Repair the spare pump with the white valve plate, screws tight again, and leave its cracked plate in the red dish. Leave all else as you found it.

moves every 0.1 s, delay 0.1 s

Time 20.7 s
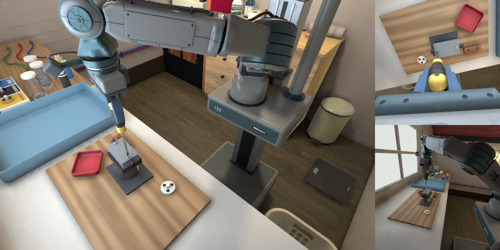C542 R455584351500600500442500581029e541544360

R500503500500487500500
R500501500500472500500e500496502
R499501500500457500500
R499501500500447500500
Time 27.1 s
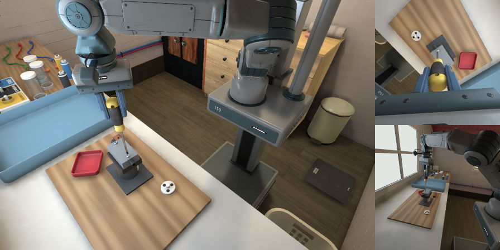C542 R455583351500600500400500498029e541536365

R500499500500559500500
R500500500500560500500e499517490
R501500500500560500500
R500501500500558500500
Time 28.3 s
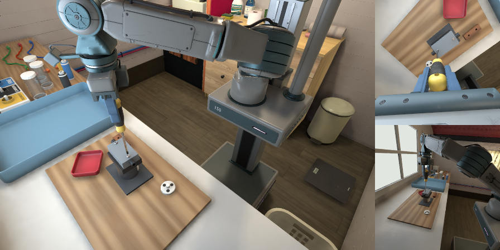C542 R455583350500600500483500598029e540546359

R500507501
R500506500500498500500
R500504500500487500500
R500502500500473500500e501497501
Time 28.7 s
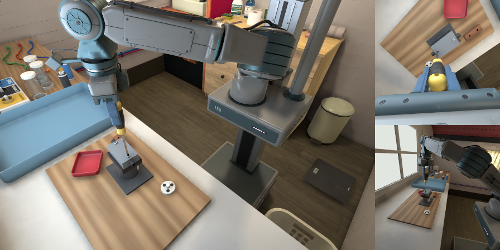C542 R455585351500600500476500597029e540547359

R500502500500459500500
R500502500500449500500
R500502500500444500500e502488507
R500502500500443500500
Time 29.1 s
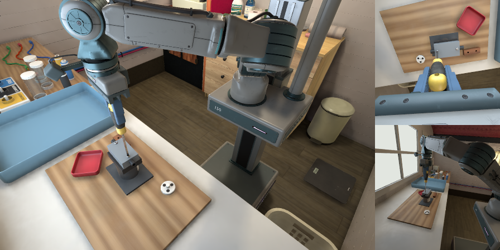C542 R455585351500600500422500563029e541542361

R499502500500443500500e501488507
R499502500500443500500
R499502500500443500500
R500502500500443500500e500486510
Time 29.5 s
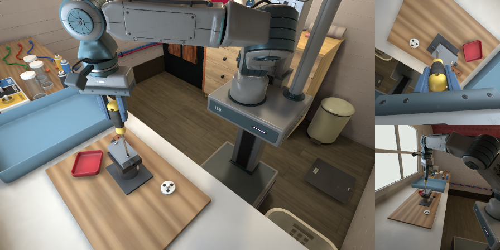C542 R455585351500600500401500489029e542537364

R500502500500443500500
R500502500500443499500e498488510
R499502500500443499500
R499502500500443499500
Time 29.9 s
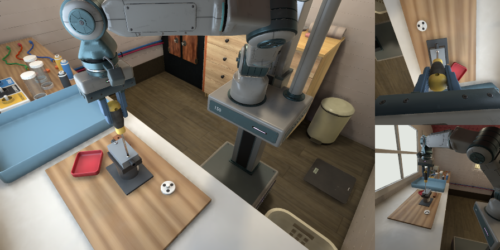C542 R455585351500600500438500422029e541531368

R500502500500443500500e497487511
R500502500500443500500
R500502499500443500500
R500502500500443500500e495489512
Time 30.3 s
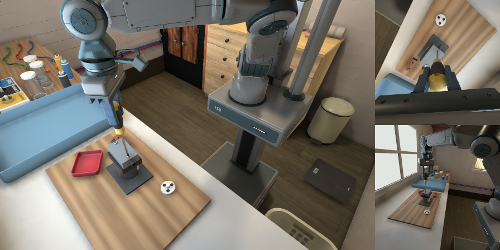C542 R455585350499600500512500401029e540526374

R500503500500443500500
R500503500500443500500
R500503500501443500500
R499503500500443500500e494491512
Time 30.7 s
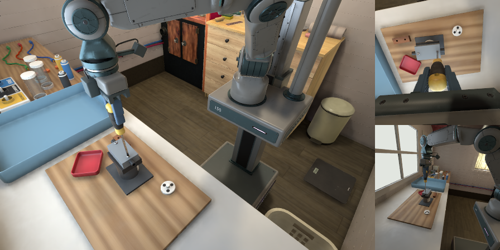C542 R455585350500600500579500439029e538521379

R500503500500443500500
R500503500501443500500
R500503500501443500500
R500503501500444500500e494493511
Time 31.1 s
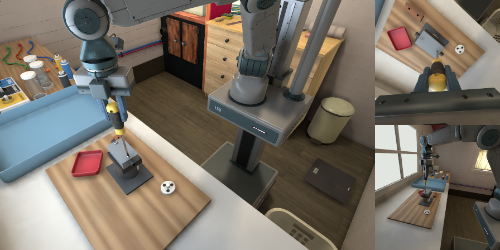C542 R455585350500600500599500514029e536517385

R500503501500444500500
R500503500500443501500
R500503501501443500500
R500503501500443500500e494495510
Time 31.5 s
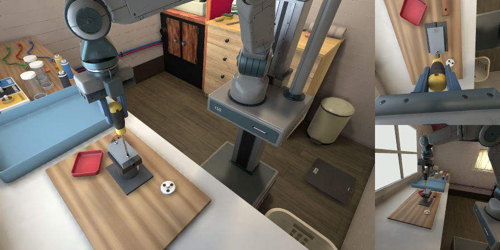C542 R455585350500600500560500580029e533514390

R500503501500443500500
R500503501500445501500
R500503501500452500500
R499502501500462500500
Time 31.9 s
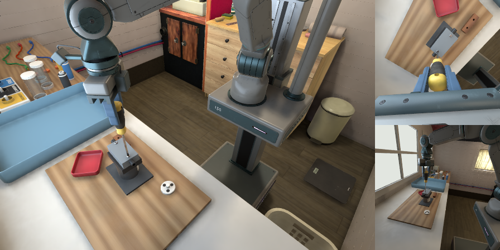C542 R455585351500600500490500599029e531512394

R499502500501478500500
hold
hold
R500502501500500500500
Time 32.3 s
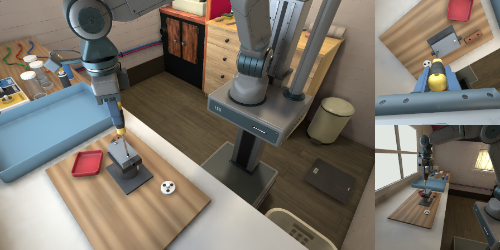C542 R455585351500600500471500596029e530512395

hold
hold
R500501500
R500498500
R500495500
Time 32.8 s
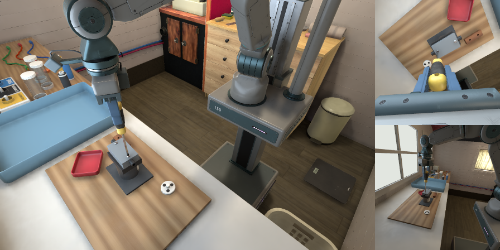C542 R455585351500600500471500596029e530512395

R500493501500502500500
R500494501500514500500e504501496
R500497500500529500500e505503493
R500500498500544500500
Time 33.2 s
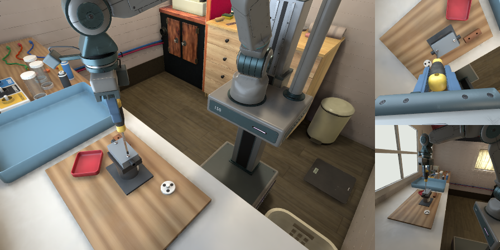C542 R455583351500600500483500599029e531512394

R499501499500553500500
R499500500500558500500e507505487
R500499500500559500500
R500500499500559500500
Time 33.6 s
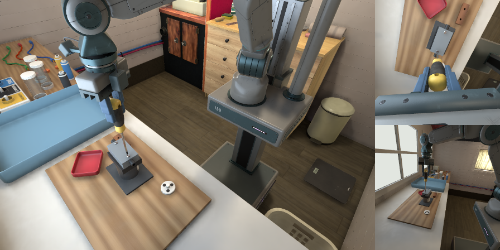C542 R455583351500600500554500584029e534514390

R499500500500559499500e506508487
R499500500500560499500
R500500500500560499500
R500500500500560500500e506508486
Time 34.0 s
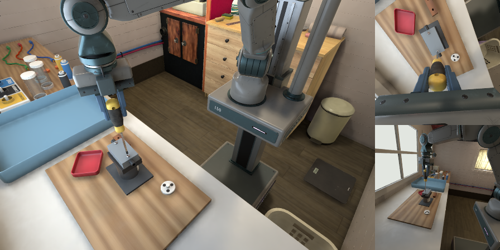C542 R455583350500600500599500516029e536517385

R500500501500559500500
R500500500500559500500
R500500500500560499500e505512485
R499499501500560499500
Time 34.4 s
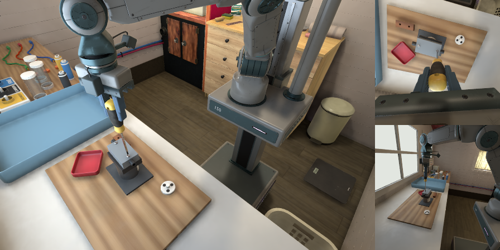C542 R455583350500600500578500438029e538521379

R500500500500559499500
R500499501500559500500e504513485
R500499501500560500500
R501500500500560499500
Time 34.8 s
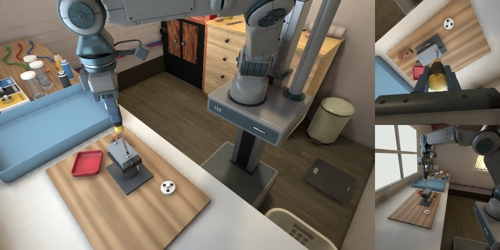C542 R455583351500600500506500400029e540526373

R500500501500560499500e502514487
R500500502500560500500
R500500500501559500500
R501500500501559500500e501515488
